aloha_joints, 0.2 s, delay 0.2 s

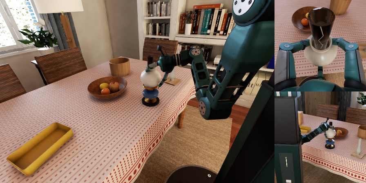R joints 80 5 121 75 -89 82, 339 -356 987, 67 -45 -59, -73 -55 -40, 97, tips 0 -38 151, 36 21 153, -80 46 150. Torso joints 665. Base. Camera 300 371 1296, 16 -84 -52, -99 -15 -6
[1.392, 0.087, 2.115, 1.315, -1.552, 1.426, 0.66, 0.000, -0.038, 0.151, 0.036, 0.021, 0.153, -0.080, 0.046, 0.150, 0.665, 0.000, 0.000, 0.000]

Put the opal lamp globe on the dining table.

[1.392, 0.094, 2.126, 1.314, -1.557, 1.446, 0.56, 0.000, -0.024, 0.148, 0.020, 0.012, 0.148, -0.079, 0.045, 0.150, 0.665, 0.000, 0.000, 0.000]
